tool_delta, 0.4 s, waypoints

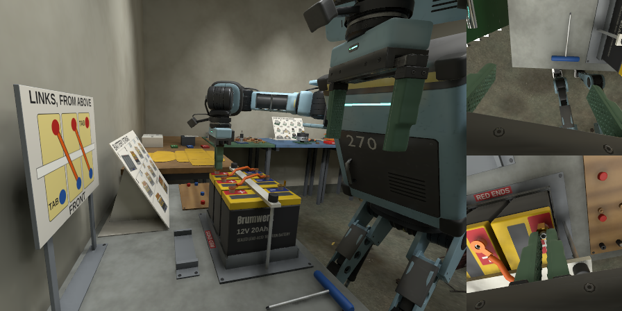R -40 164 683, 0 100 1, -29 0 96, 8. L 169 19 292, 1 100 0, -11 0 99, 110. Base. Camera 352, 1 19 98, 100 -5 0

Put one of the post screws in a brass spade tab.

R500500500500500501515 L500501500 B500500500
